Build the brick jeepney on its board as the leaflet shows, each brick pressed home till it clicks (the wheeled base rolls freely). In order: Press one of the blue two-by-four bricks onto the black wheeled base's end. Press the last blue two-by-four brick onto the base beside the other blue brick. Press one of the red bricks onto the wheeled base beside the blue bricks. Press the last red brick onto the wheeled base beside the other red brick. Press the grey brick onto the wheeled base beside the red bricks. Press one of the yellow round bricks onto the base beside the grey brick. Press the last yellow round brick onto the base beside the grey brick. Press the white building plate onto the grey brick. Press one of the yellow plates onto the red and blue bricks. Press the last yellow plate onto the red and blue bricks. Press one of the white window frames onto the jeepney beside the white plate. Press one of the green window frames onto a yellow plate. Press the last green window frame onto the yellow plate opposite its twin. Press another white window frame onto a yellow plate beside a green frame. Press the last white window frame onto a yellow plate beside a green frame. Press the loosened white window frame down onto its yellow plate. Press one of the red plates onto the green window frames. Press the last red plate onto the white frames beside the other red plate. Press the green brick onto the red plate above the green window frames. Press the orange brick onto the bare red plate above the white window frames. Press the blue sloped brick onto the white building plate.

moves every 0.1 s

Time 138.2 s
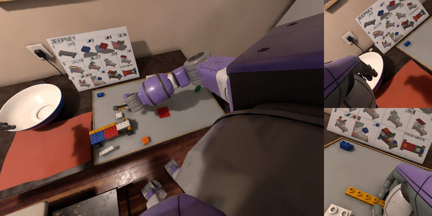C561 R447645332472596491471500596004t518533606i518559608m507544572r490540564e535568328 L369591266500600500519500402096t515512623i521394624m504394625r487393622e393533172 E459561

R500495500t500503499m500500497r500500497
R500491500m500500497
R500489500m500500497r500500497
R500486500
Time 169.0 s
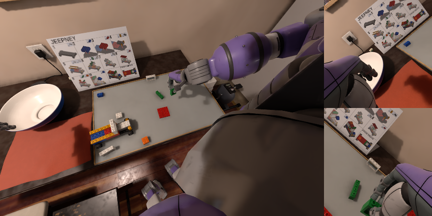C561 R513612340499600501452498588010t515534624i524559626m506559626r490543557e593531319 L369591266500600500519500402096t515512623i521394624m504394625r487393622e393533172 E459561

R450487483
R448487482500501500500
R451488480e441501531
R453488475e439500526
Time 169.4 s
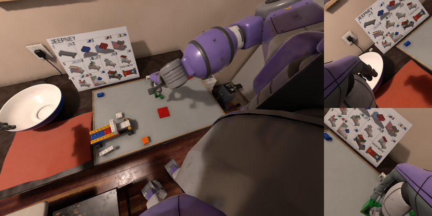C561 R491607332499600501453499588010t515534624i524559626m506559626r490543557e570532333 L369591266500600500519500402096t515512623i521394624m504394625r487393622e393533172 E459561

R454487472500501501500e437501520
R456487469e436503513
R456486467500501500500e433502508
R457487468500501500500e434500502
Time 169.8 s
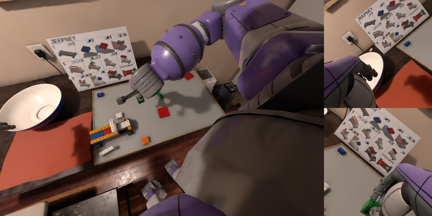C561 R472601319498600501455498589010t515534624i524559626m506559626r490543557e543533340 L369591266500600500519500402096t515512623i521394624m504394625r487393622e393533172 E459561

R456487470e434496496
R454489471501501500500e436496491
R452493472e438500485
R452499474500501501500e445505481
